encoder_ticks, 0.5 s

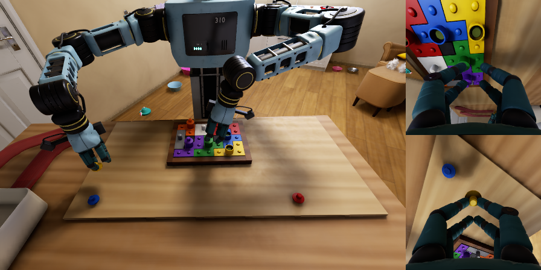R joints 79 59 -81 84 -94 88 -7, 521 -347 103, -1 3 -100, -85 -52 -1, 10, tips 19 -13 131, 19 13 131, -19 8 129, -19 -7 129. L joints 95 28 -103 103 -81 63 66, 431 -5 111, -3 -29 -96, 100 -9 0, 23, tips 18 19 131, 19 -20 131, -19 -19 131, -19 20 131. Torso joints 677. Base. Camera 881 -23 522, -74 -3 -67, 0 100 -4
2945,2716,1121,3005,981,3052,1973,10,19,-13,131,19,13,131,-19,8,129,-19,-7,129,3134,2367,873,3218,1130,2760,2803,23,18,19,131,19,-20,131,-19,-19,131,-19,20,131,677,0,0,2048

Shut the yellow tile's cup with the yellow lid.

2951,2598,1128,3161,973,3088,2244,0,19,-10,129,19,7,128,-19,7,128,-19,-7,129,3114,2406,889,2956,1187,2940,2200,23,18,19,131,19,-20,131,-19,-19,131,-19,20,131,676,0,0,2048
